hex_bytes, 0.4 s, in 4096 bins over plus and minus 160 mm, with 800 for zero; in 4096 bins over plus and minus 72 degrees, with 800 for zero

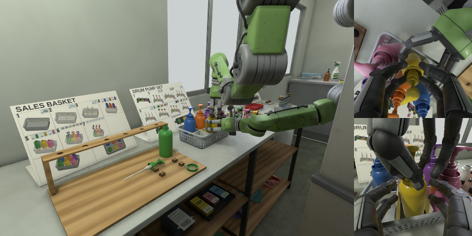R 188 335 938, -55 24 80, 82 0 57, 68, tips 19 -42 147, 18 42 147, -18 42 147, -18 -42 147. L 197 288 945, 0 100 1, -27 0 -96, 22, tips 18 19 146, 18 -19 146, -18 -21 147, -18 21 147. Base. Camera 1276, 0 31 95, 100 0 0

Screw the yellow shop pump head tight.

8047F987F8008008007638008008008008008008008008008008008008067EB8057FB7FF74FD398008008008008008008008137F38007F67F3800800800
